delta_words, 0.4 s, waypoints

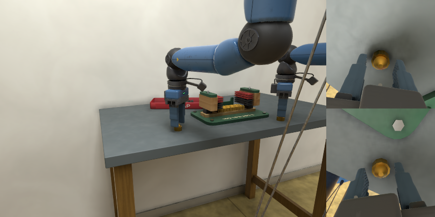R 471 229 783, 0 100 0, 49 0 87, 42. L 47 229 704, 0 100 0, 49 0 87, 42. Base. Camera 1083, -1 25 97, 100 3 0

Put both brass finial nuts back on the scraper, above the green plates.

R down 19 L down 19 B500500500
